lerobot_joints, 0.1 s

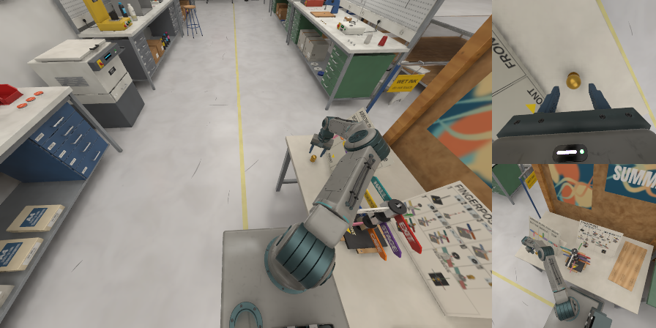R joints 47 75 39 59 -44 59 23, 640 -324 68, -1 1 -100, 51 86 0, 57. Torso joints 590. Base. Camera -2 146 833, 60 -3 -80, -6 -100 0
{"j1.pos": 46.6, "j2.pos": 75.1, "j3.pos": 38.5, "j4.pos": 59.0, "j5.pos": -44.1, "j6.pos": 59.4, "j7.pos": 22.6, "grip.pos": 52, "t1.pos": 590.0, "forward.pos": 0.0, "left.pos": 0.0, "turn_left.pos": 0.0}

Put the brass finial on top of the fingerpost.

{"j1.pos": 46.1, "j2.pos": 77.0, "j3.pos": 37.7, "j4.pos": 58.2, "j5.pos": -44.4, "j6.pos": 58.1, "j7.pos": 22.4, "grip.pos": 52, "t1.pos": 590.0, "forward.pos": 0.0, "left.pos": 0.0, "turn_left.pos": 0.0}
